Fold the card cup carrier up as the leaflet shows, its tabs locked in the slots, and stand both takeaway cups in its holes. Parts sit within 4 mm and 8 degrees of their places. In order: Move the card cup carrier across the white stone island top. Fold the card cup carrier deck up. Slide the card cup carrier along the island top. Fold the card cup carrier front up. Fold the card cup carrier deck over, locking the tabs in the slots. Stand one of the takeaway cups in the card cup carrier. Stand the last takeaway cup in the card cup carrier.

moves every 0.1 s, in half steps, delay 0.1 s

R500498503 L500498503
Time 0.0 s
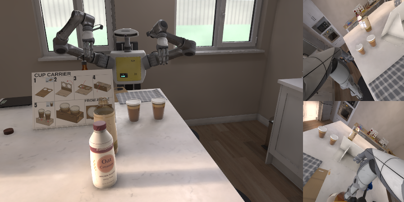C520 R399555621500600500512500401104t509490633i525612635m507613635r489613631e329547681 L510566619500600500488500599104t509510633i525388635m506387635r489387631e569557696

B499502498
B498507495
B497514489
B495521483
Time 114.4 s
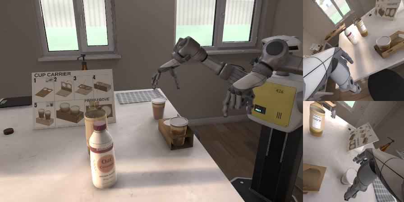C520 R512584535500600499401500517104t509490633i525610636m507612635r488613631e548545620 L571579439500600500595500530053t511497634i516402636m507453580r489456571e672550404

R490494559501512502500
R494496535
hold
R501498502502502499500
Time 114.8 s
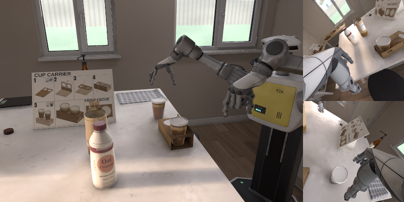C520 R510583549500600499403500525104t509490633i525610636m507612635r488613631e552547630 L571579439500600500595500530053t511497634i516402636m507453580r489456571e672550404

hold
hold
hold
hold
R504498499
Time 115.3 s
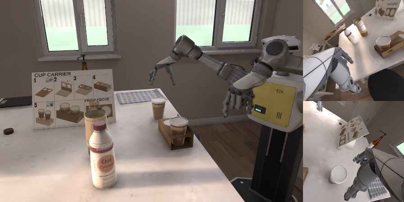C520 R509583549500600500404500526104t509490633i525610636m507612635r488613631e552547630 L571579439500600500595500530053t511497634i516402636m507453580r489456571e672550404

R503498498
hold
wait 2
R500506497
R497518492
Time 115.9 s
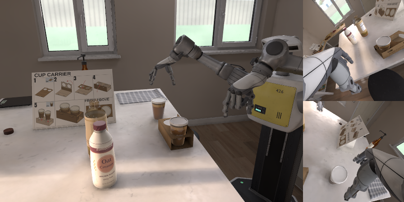C520 R509583549500600500404500526104t509490633i525610636m507612635r488613631e552547629 L571579439500600500595500530053t511497634i516402636m507453580r489456571e672550404

R488536484
R482550481
R483558478
R485560481
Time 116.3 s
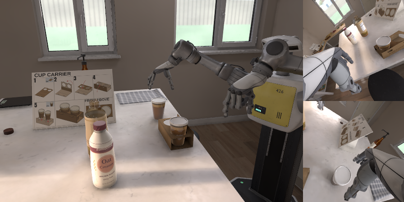C520 R507590546500600500404500526104t509490633i525610636m507612635r488613631e549549627 L571579439500600500595500530053t511497634i516402636m507453580r489456571e672550404

R491558489
R499554496t501505501i500501500m500499500r500499500
R502546499t501506501i500498500m500495500r500495500
R503536500e496508498
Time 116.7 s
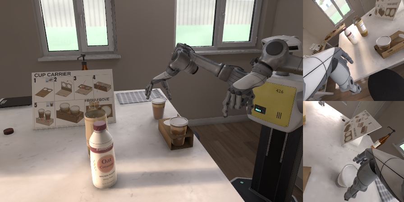C520 R504603543500600500404500526104t509491633i525610636m507612635r488613631e546554625 L571579439500600500595500530053t511497634i516402636m507453580r489456571e672550404

R503524500i500496500m500495500r500496500
R503512500t500505501i500499500m500499500r500498500
Rt500501500m500499500r500499500
Rt500499500i501500500
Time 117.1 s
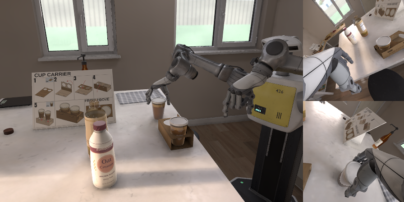C520 R504609543500600500404500526094t510496634i524606636m506607635r489607631e546555625 L571579439500600500595500530053t511497634i516402636m507453580r489456571e672550404

Rt500499500i500499500m500499500r500499500
Rt501503500i500496500m500495500r500495500
Rt501504500
Ri500497500m500495500r500495500
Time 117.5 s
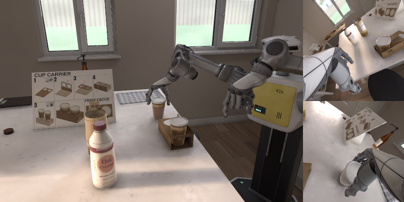C520 R504609543500600500404500526089t510499634i525604636m506604635r489604631e546555625 L571579439500600500595500530053t511497634i516402636m507453580r489456571e672550404

Rt500503500i500497500m500495500r500495500
Rt501503500i500497500m500495500r500495500
Rt501503500i500497500m500495500r500495500
Rt501503500i500497500m500495500r500495500
